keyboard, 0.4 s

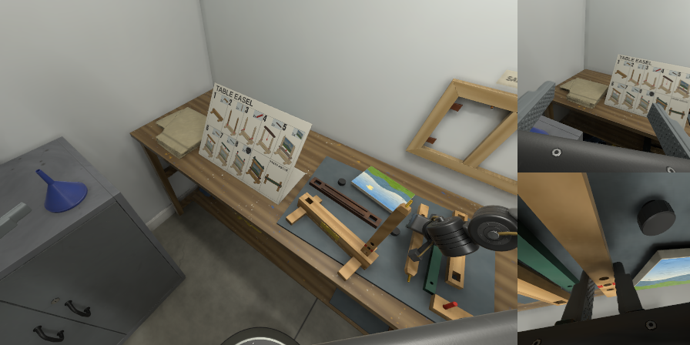R 515 644 339, 34 78 52, -83 -2 56, 23. L -464 320 220, 29 7 95, 95 13 -30, 110. Base. Camera 696, 0 75 66, 100 0 0

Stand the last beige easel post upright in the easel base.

R> a19 r47 w27 k7 j14 x23
